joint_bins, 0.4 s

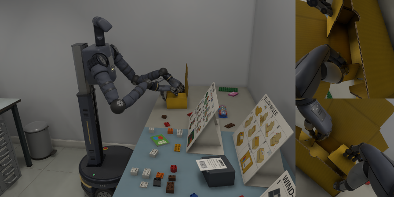R joints 31 34 -52 116 4 -58 53, 553 -69 86, 39 19 -90, 87 23 43, 74, tips 15 2 124, 23 91 126, 4 91 125, -13 91 122, -28 93 108. L joints 31 13 -30 93 23 -65 -42, 633 88 53, 51 24 -83, -44 90 -1, 0, tips 15 -45 121, 19 -57 125, 3 -54 124, -13 -51 120, -28 -53 109. Torso joints 683. Base. Camera 549 -1775 726, -9 93 -36, 100 8 -5

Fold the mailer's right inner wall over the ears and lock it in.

155 104 114 112 143 65 107 196 128 128 128 127 129 128 128 128 128 128 128 128 128 128 128 128 128 128 128 128 128 128 0 128 128 128 128 128 128 128 128 128 128 128 128 128 128 128 128 128 128 128
